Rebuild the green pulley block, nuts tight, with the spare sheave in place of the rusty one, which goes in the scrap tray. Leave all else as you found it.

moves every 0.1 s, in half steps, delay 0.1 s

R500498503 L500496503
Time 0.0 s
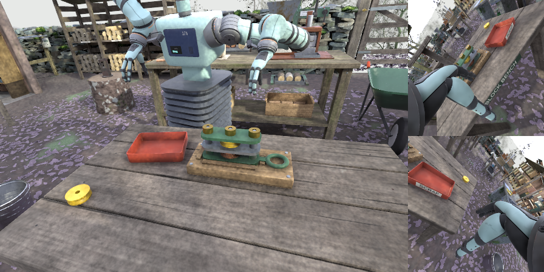C530 R432547452500600500451500413081t513490603i518589604m503590605e401459515 L542557426500600500549500587081t513510603i518411604m503411605e602532498

R502498504501500498500
R506502508501502493500
R515508513504506483500e493508496
R529514519509512471500e490510494
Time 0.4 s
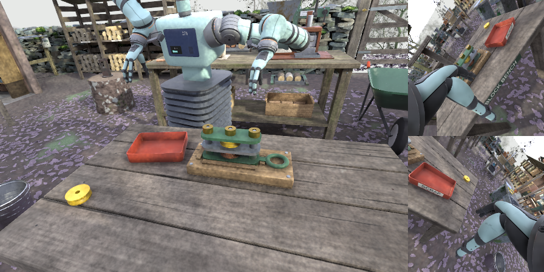C530 R434548452504600501450503413081t513490603i518589604m503590605e400459514 L542557426500600500549500587081t513510603i518411604m503411605e602532498

R545516525514516459500e482516493
R556514529517520449500e477520493
R568508531520528439500e470526493
R578496532524534428500e465530492
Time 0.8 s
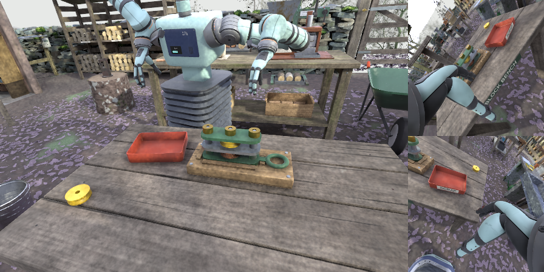C530 R446552458538592509444530423081t513490603i518589604m503590605e397462513 L542557426500600500549500587081t513510603i518411604m503411605e602532498

R585482530529542420500e461534493
R587464521534550411500e457538495
R582444509539558405500e450544497
R566422493544566401500e449548499
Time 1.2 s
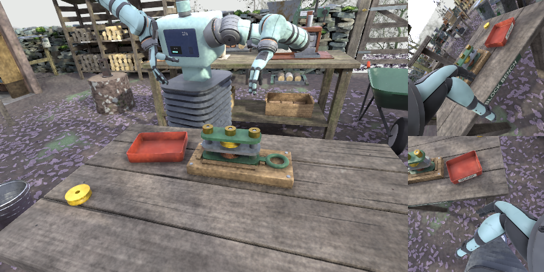C530 R466546462587550503457578454081t513490603i518589604m503590605e389469512 L542557426500600500549500587081t513510603i518411604m503411605e602532498

R542406472550572398500e445552503
R510396454555580395500e444558507
R473396436561584391500e442562513
R434404423565586390500e441560521
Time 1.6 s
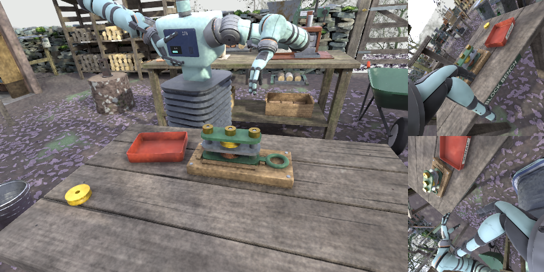C530 R473523452588485454517599501081t513490603i518589604m503590605e378478513 L542557426500600500549500587081t513510603i518411604m503411605e602532499

R395420419569588391500e441560526
R366444426572588390500
R345470442571586392500
R336498461571584395500e450554544
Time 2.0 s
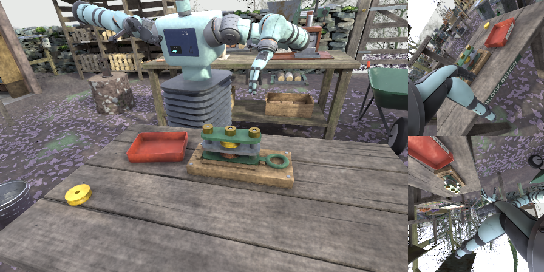C530 R447508433517479404588548505081t513490603i518589604m503590605e366489520 L542557426500600500549500587081t513510603i518411604m503411605e602531499

R337522482570580399500e456550546
R347544507567576405500e461544549
R362554530562574411500e466540550
R382562547561568418500e471534549
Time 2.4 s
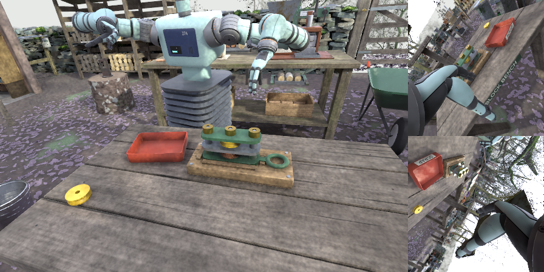C530 R411517431465539415589486456081t513490603i518589604m503590605e356499530 L542557426500600500549500587081t513510603i518411604m503411605e602532499

R404560560558562426500e477524549
R423554569553558435500e480518548
R442550571549552442500e485522540
R456540570544544451500e489518535
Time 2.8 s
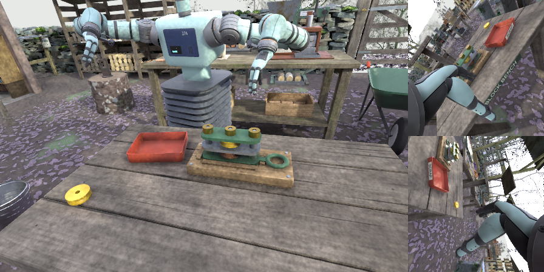C530 R391532446470586459547475415081t513490603i518589604m503590605e350505542 L542557426500600500549500587081t513510603i518411604m503411605e602532499

R467530567539536460500e491512532
R478522560534530466500e494510526
R486516551528524474500e496506520
R491510542522518480500e497504516
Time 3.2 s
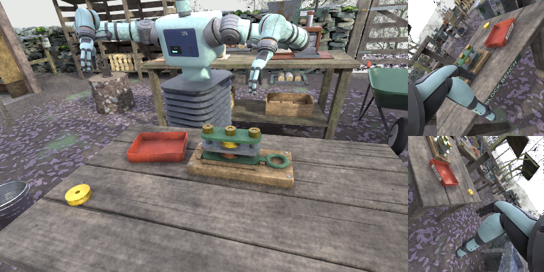C530 R386539460491599490517492402081t513490603i518589604m503590605e348508550 L542557426500600500549500587081t513510603i518411604m503411605e602532499

R495506530514512486500
R497502516508506494500
R499498507504502498500
hold
